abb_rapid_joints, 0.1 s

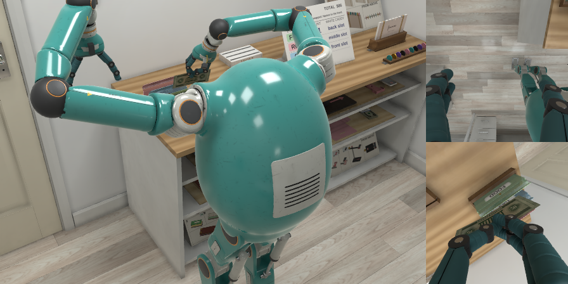R joints 92 54 -71 115 68 -71 20, 500 -50 204, 43 23 -87, 33 86 39, 0, tips 0 -1 143, 12 1 145, -12 3 145. L joints -28 109 74 113 -59 111 -50, 284 388 393, 0 1 -100, 1 -100 -1, 126, tips 0 75 145, 12 -74 147, -12 -74 147. Torso joints 470. Base. Camera -891 679 1059, 69 -41 -60, -50 -87 2
T_ROB_R: MoveAbsJ [92.5,54.0,-71.5,115.2,68.1,-71.3,19.7], vmax, fine, tool0;
T_ROB_R: g_MoveTo 0.0;
T_ROB_R: Set_thumb [0.0,-1.0,142.8];
T_ROB_R: Set_index [11.5,1.5,145.3];
T_ROB_R: Set_middle [-11.5,2.8,145.1];
T_ROB_L: MoveAbsJ [-28.4,109.1,74.3,113.4,-58.7,111.3,-49.9], vmax, fine, tool0;
T_ROB_L: g_MoveTo 126.1;
T_ROB_L: Set_thumb [0.0,75.1,145.4];
T_ROB_L: Set_index [11.5,-74.1,146.5];
T_ROB_L: Set_middle [-11.5,-74.1,146.5];
Set_torso [470.0];
Set_base [0.0,0.0,0.0];

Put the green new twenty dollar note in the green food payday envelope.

T_ROB_R: MoveAbsJ [93.7,47.3,-72.5,113.4,62.3,-72.9,24.1], vmax, fine, tool0;
T_ROB_R: Set_thumb [0.0,15.9,132.3];
T_ROB_R: Set_index [11.5,-12.6,137.7];
T_ROB_R: Set_middle [-11.5,-11.6,137.4];
T_ROB_L: MoveAbsJ [-28.4,109.1,74.3,113.4,-58.6,111.2,-49.9], vmax, fine, tool0;
Set_base [-0.1,-0.1,0.0];
